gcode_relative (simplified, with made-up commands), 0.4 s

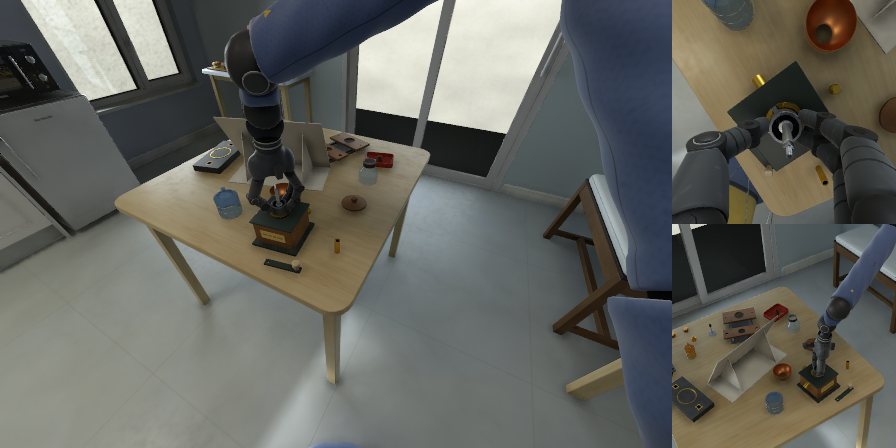R 696 143 125, 12 6 -99, 51 -86 1, 34, tips 0 -29 176, 15 27 178, -15 28 178. Base. Camera 139 -4 554, 74 -2 -68, -3 -100 0

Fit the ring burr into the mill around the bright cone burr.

G91 G1 X-0.1 Y0.5 Z-1.2 A0.2 B0.1 C-2.9 S19.4
